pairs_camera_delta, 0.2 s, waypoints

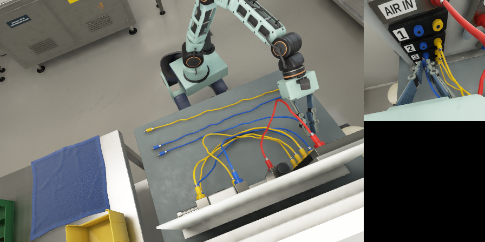R 422 24 741, 37 90 21, -92 38 1, 13. Camera 934, -19 -43 -88

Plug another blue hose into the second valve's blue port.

position x=+1 y=+6 z=-3 rotation rx=-0.1 ry=+0.2 rz=+0.0 grip=-13
